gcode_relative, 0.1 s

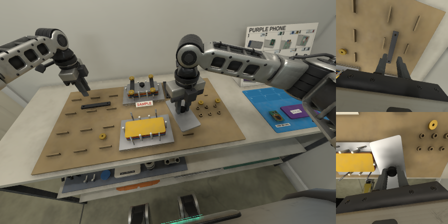R 410 -117 127, 0 0 -100, 23 -97 0, 25. L 600 271 109, 0 0 -100, 100 4 0, 27. Base. Head -10 50. Camera 116 -13 475, 63 -11 -77, -17 -99 0

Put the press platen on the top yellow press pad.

T1 G91 G1 X-0.6 Y12.5 Z1.0 A0.1 B0.1 C6.6 S0.0
